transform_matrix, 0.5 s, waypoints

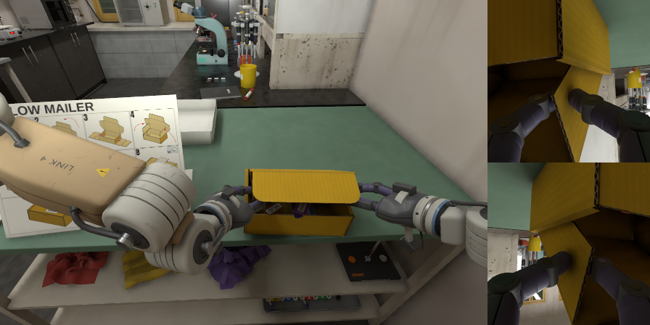R 458 -255 114, 83 35 -44, -39 92 0, 0, tips 0 -5 144, 0 10 146. L 467 -41 106, 78 -45 -43, 50 87 0, 0, tips 0 7 145, 0 -8 146. Base. Head -3 38. Camera 119 -7 464, 78 -4 -62, -5 -100 0
right matrix: -0.404 -0.388 0.829 0.458 -0.167 0.922 0.350 -0.255 -0.900 0.003 -0.437 0.114; gripper: 0.000; thumb: 0.000 -0.005 0.144; index: 0.000 0.010 0.146
left matrix: -0.375 0.497 0.783 0.467 0.212 0.868 -0.449 -0.041 -0.902 -0.002 -0.431 0.106; gripper: 0.000; thumb: 0.000 0.007 0.145; index: 0.000 -0.008 0.146
base: 0.000 0.000 0.000
head: -0.052 0.665

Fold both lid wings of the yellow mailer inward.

right matrix: -0.365 -0.438 0.821 0.459 -0.180 0.899 0.399 -0.256 -0.913 -0.002 -0.407 0.097; thumb: 0.000 0.006 0.139; index: 0.000 -0.012 0.134
left matrix: -0.344 0.534 0.772 0.468 0.217 0.846 -0.488 -0.039 -0.913 -0.001 -0.407 0.087; thumb: 0.000 -0.004 0.140; index: 0.000 0.017 0.132
head: -0.049 0.664
